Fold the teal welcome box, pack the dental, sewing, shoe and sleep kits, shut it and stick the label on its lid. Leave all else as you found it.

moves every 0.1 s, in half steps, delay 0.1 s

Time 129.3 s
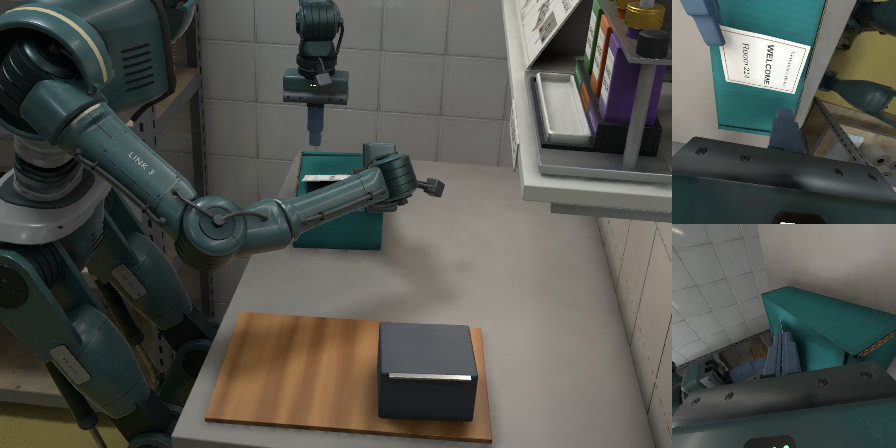C528 R520665597487542590505591458000e463646508 L497662611501600500400501508000e484574677

L500554463
R499500502 L499546480
R497500500500500500518 L500540494
R500502500 L500526500
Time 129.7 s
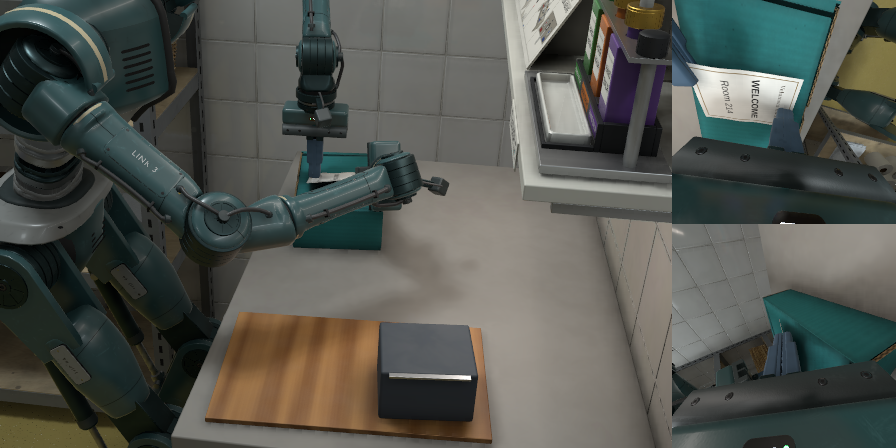C528 R521665597487542590506591458009e464646508 L497672606501600500400501508000e489580670

hold
hold
R501500496 L499512502500500503500
R505488473
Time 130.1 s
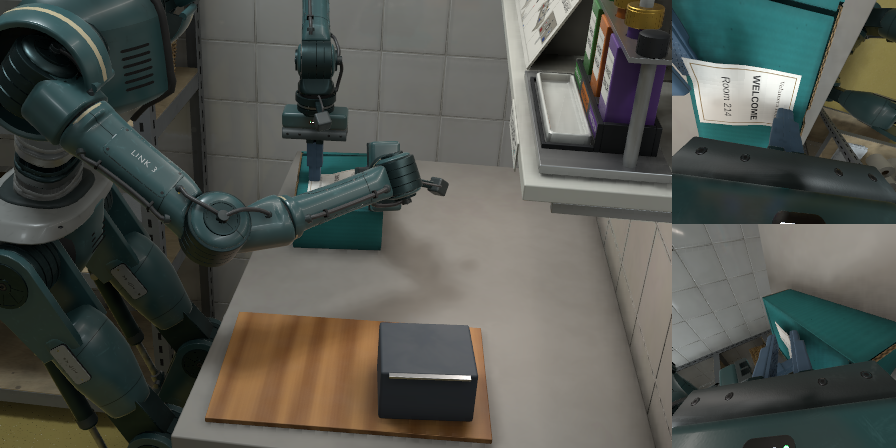C528 R521665597487542590505591458018e464646508 L497672606501600500400501508000e489580670

R510474448 L500510500
R512462428e495478454 L500496500
R507456422e492476448 L504480498
R495456417e483480443 L523476486
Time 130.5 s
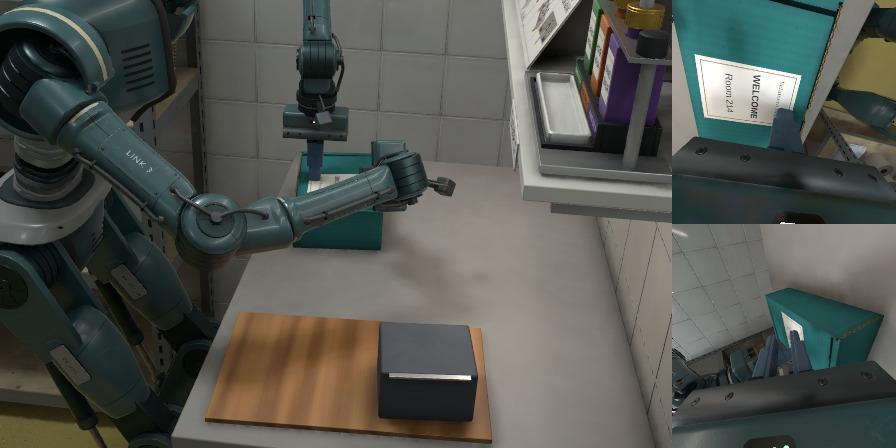C528 R522657581487542590505591458018e463642500 L498670605500600500400500508000e488579670

R481462418500500500540e473486440 L539488476
R473468415500500500540 L533516481
R467474416500500500540 L514534493
R463474418500498500540 L500510500
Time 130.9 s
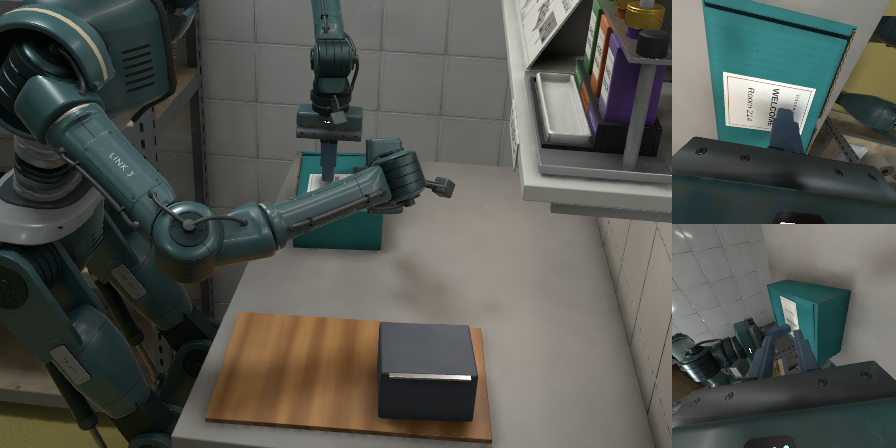C528 R516650563488542590506591458041e455640487 L503672602500600500400500508000e490581667

R465476422500498500533 L503482500
R479486450 L524478500
R492494482 L543486500
L533516499
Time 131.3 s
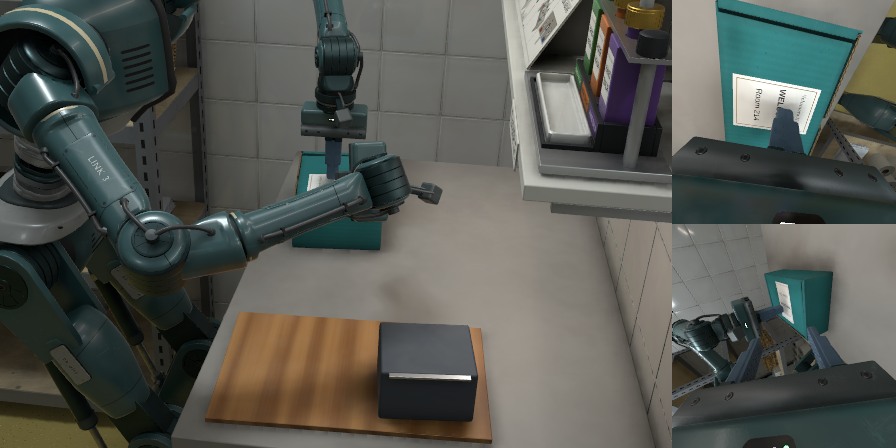C528 R512647555487542590506591458070e450638480 L507669602500600500400500508000e490581667

L513534498
L500512500
L504482501
L524478500e497486497
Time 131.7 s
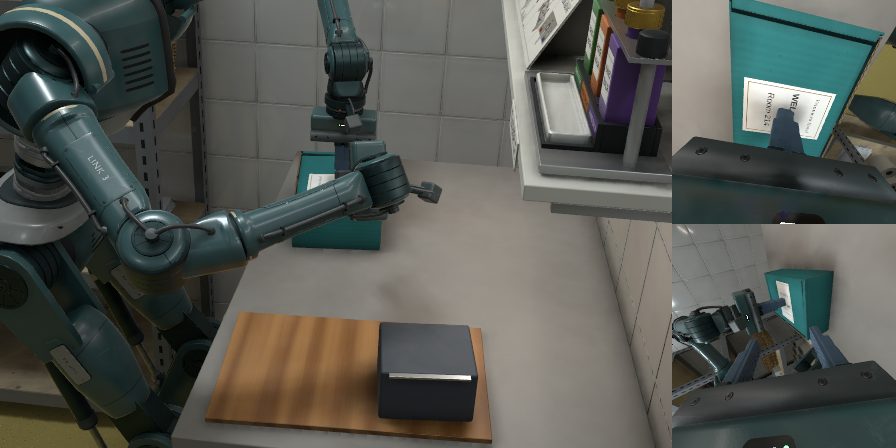C528 R512647555487542590506591458070e450638480 L509670602500600500400500508000e491582667

L541486498
L533516499
L513534498
L500512500
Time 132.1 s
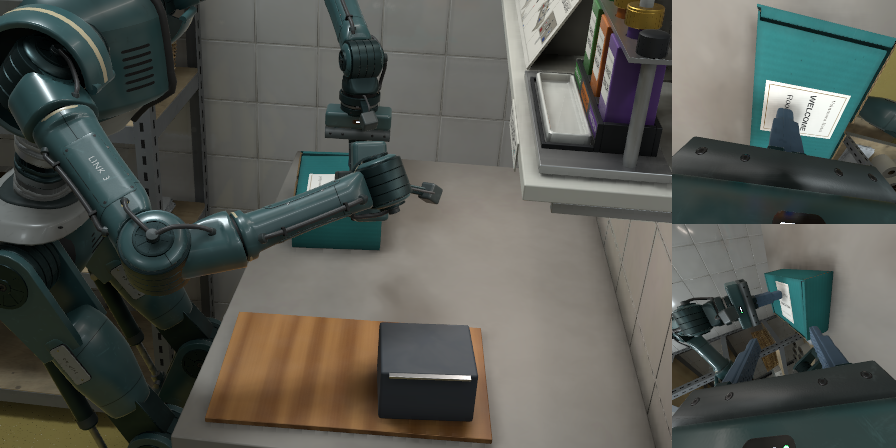C528 R512647555487542590506591458070e450638480 L515671602500600500400500508000e492584665

L503482500
L524478500
L543486500
L533516499
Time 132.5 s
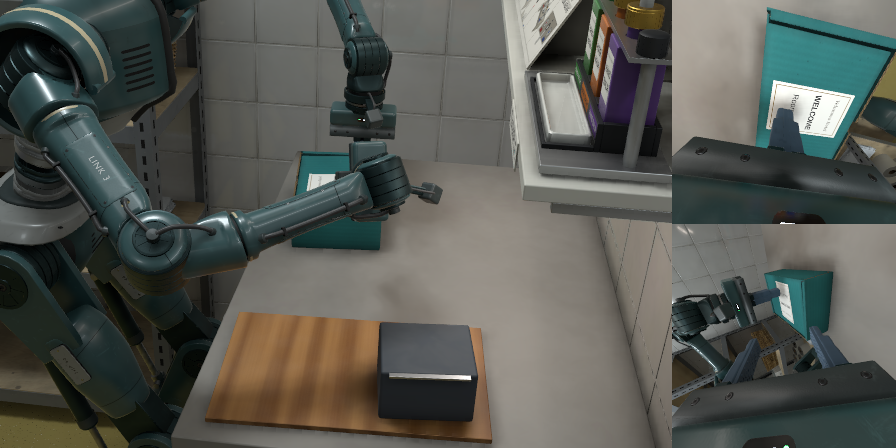C528 R512647555487542590506591458070e450638480 L520669602500600500400500508000e492584665

L513536498e508518488
L501532498e505512491
Le502504494
hold
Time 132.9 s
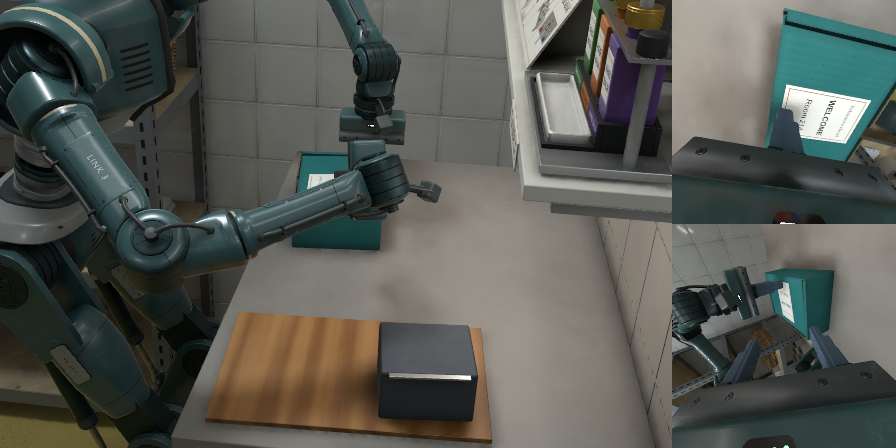C528 R512647555487542590506591458070e450638480 L521671602501600500400501508000e492585663

hold
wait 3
R504502498
R506504500
hold
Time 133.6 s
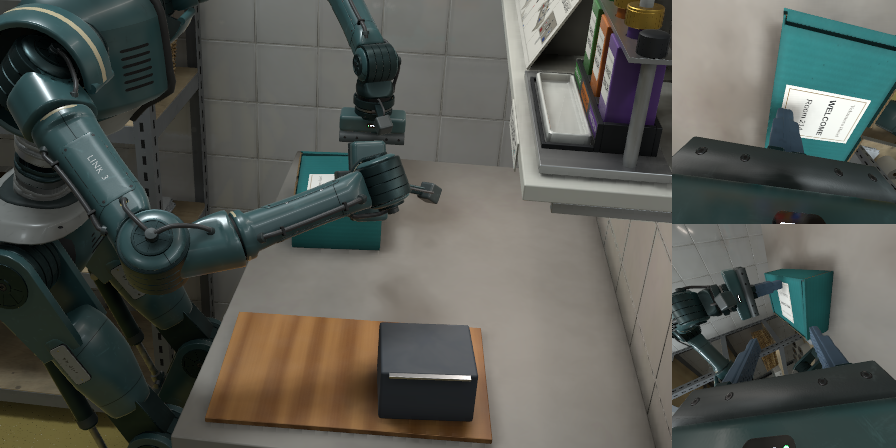C528 R512647555487542590506591458070e450638480 L521671602500600500400500508000e492585663

R503502500
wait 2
L496478505
L490440515499500502540
L474424539498500499540
